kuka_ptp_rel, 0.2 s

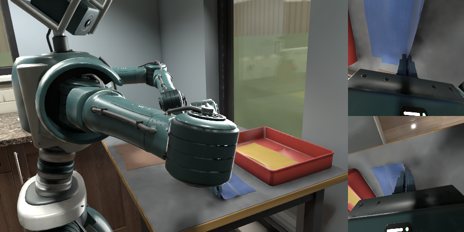R joints 79 71 -92 135 -109 81 -25, 340 -257 26, 14 0 -99, -99 -2 -14, 4. L joints 88 2 -100 106 77 -84 17, 335 -72 25, 15 1 -99, -99 -2 -15, 2. Torso joints 421. Base. Camera 10 -812 406, 36 89 -27, 92 -39 -6

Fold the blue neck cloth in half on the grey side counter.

R: PTP_REL {A1 -0.03, A2 -0.01, A3 -0.03, A4 0.13, A5 -0.28, A6 0.03, A7 0.17}
R: GRIP(24.2)
L: GRIP(23.9)
